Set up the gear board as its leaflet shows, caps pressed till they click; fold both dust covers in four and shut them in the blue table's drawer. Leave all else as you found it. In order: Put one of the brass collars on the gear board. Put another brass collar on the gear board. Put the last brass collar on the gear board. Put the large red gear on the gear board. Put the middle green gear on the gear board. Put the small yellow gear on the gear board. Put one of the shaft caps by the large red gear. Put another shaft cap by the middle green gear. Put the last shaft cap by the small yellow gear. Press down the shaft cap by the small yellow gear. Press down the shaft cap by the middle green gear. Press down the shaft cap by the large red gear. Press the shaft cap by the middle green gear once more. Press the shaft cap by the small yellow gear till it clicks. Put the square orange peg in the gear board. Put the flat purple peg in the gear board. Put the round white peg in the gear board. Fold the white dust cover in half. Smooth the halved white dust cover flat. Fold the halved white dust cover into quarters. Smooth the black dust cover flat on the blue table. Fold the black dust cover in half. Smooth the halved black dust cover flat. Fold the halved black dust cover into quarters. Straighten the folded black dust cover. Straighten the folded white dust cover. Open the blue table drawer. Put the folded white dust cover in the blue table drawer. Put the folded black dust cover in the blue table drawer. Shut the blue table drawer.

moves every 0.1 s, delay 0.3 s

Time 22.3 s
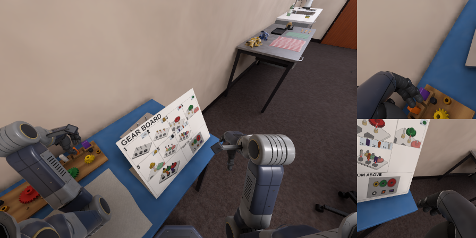C546 R545617317500600500500500600096t515488623i521606624m504606625r487607622l472604602e549634258 L395619325500600500534500406036t515479624i524428625m506428625r490460566l478461560e432629268 E500546

L500492516504505503500e484497497
L501492517504506503500e482496495
L502494518504506503500e480495493
L503496517503506503500e479495491
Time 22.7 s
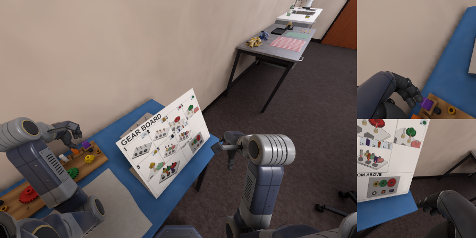C546 R545617317500600500500500600096t515488623i521606624m504606625r487607622l472604602e549634258 L395615331496600505528506404036t515479624i524428625m506428625r490460566l478461560e426628267 E500546

L504499515502506503500e478494489
L504504513501506501500e477494487
L503509510500506500500e477493485
L503513507499505499500e478493483
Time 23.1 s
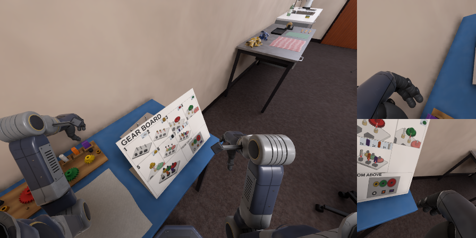C546 R545617317500600500500500600096t515488623i521606624m504606625r487607622l472604602e549634258 L396614339492599509518511402036t515479624i524428625m506428625r490460566l478461560e417626263 E500546

L503517503498504499500e480493482
L502519500497503498500e483493482
L501520497497502497500e485493483
L501520495497501497500e487494484
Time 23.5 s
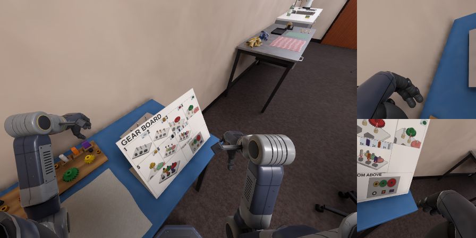C546 R545617317500600500500500600096t515488623i521606624m504606625r487607622l472604602e549634258 L397620343493599508511509401036t515479624i524428625m506428625r490460566l478461560e407622256 E500546

L501518494496501497500e489494486
L500515494497501497500e492494489
L500511495498500498500e494496491
L501507496e496498495
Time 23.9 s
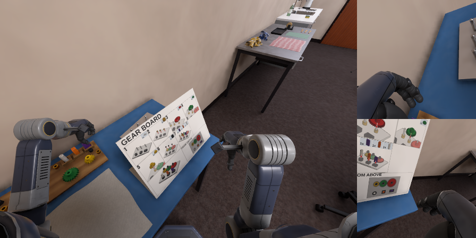C546 R545617317500600500500500600096t515488623i521606624m504606625r487607622l472604602e549634258 L397629342498600502509502400036t515479624i524428625m506428625r490460566l478461560e401620249 E500546

Le498499498
L501499498500500500500
hold
hold
